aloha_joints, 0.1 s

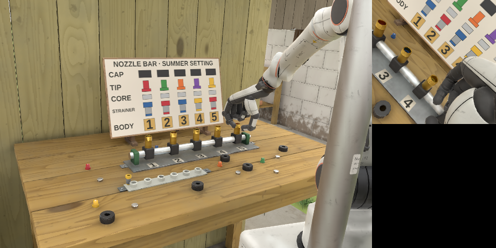R joints 12 7 112 30 44 -82, 625 -15 105, 4 -1 -100, 87 49 3, 11, tips 24 44 155, 25 90 157, 8 62 105, -14 57 94, -30 56 85. Torso joints 426. Base. Camera -432 534 467, 91 -29 -29, -29 -96 5
[0.215, 0.116, 1.950, 0.522, 0.764, -1.425, 0.08, 0.024, 0.044, 0.155, 0.025, 0.090, 0.157, 0.008, 0.062, 0.105, -0.014, 0.057, 0.094, -0.030, 0.056, 0.085, 0.426, 0.000, 0.000, 0.000]

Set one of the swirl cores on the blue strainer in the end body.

[0.205, 0.061, 2.047, 0.522, 0.824, -1.558, 0.08, 0.024, 0.044, 0.155, 0.025, 0.090, 0.156, 0.008, 0.062, 0.106, -0.014, 0.057, 0.093, -0.030, 0.056, 0.084, 0.426, 0.000, 0.000, 0.000]
